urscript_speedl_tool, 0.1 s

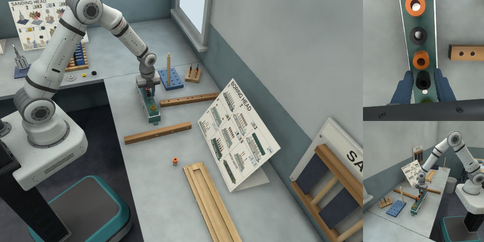R -128 913 1024, 0 100 0, 94 0 34, 32. Base. Camera 1019, 3 73 68, 100 -4 0

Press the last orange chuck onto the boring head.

speedl(in_tool([0.004, -0.001, -0.075, 0.00, 0.00, 0.00]), a=5)
rq_move(181)
set_base([0.000, 0.000, 0.00])
